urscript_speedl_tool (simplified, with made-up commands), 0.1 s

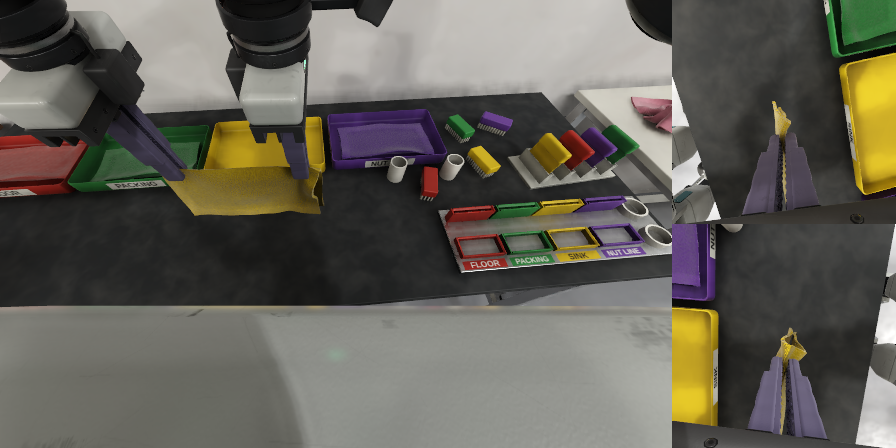R -54 264 253, 0 99 10, 2 10 -99, 6. L -244 263 247, 0 99 11, -2 -11 99, 5. Base. Head 0 60. Camera 465, 0 87 50, 100 0 0

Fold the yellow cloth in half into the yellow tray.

right: speedl(in_tool([0.000, 0.000, 0.000, 0.00, 0.00, 0.00]), a=5)
right: rq_move(241)
left: speedl(in_tool([0.000, 0.000, 0.000, 0.00, 0.00, 0.00]), a=5)
left: rq_move(247)
set_base([0.007, 0.000, 0.19])
set_head([0.00, 0.00])
